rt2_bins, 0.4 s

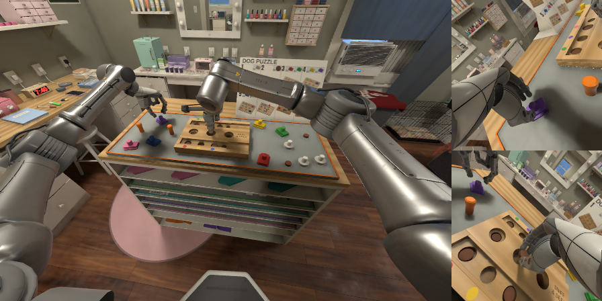R 666 93 934, 4 0 -100, 99 13 4, 13, tips 16 35 134, 26 65 135, 7 65 135, -11 47 60. L 795 371 927, 3 -2 -100, -79 61 -4, 31, tips 15 -27 134, 26 -74 135, 6 -74 135, -11 -43 72. Camera 139 6 1323, 71 3 -70, 5 -100 0

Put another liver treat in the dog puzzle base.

0 128 128 126 128 128 128 255 128 128 128 128 128 128 128 128 128 128 128 128 128 128 128 128 128 128 179 128 128 128 128 128 128 128 128 128 128 128 128
